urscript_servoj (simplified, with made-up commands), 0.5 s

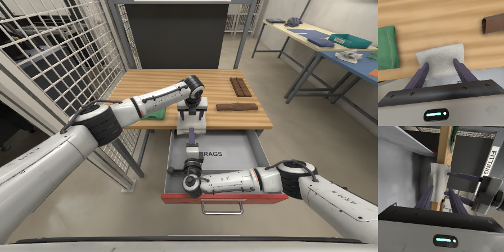R joints 46 14 -102 93 -36 -88 16, 531 -13 872, 98 0 -18, 18 0 98, 50. L joints 74 -1 -80 55 54 -77 57, 630 -14 891, 35 1 -94, 1 -100 0, 81. Torso joints 405. Base. Head 0 49. Camera 148 0 1372, 66 0 -75, 0 -100 0
right: servoj([0.8081, 0.2464, -1.7863, 1.6269, -0.6251, -1.5337, 0.2828])
right: rq_move(156)
left: servoj([1.2867, -0.0145, -1.3971, 0.9523, 0.9349, -1.3436, 0.9930])
left: rq_move(94)
set_torso([0.405])
set_base([0.000, 0.000, 0.0000])
set_head([-0.0006, 0.8498])

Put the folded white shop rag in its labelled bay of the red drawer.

left: servoj([1.2695, -0.0184, -1.4016, 0.9393, 0.9236, -1.3239, 0.9909])
left: rq_move(100)
set_base([0.000, 0.000, -0.0002])
set_head([-0.0006, 0.8487])
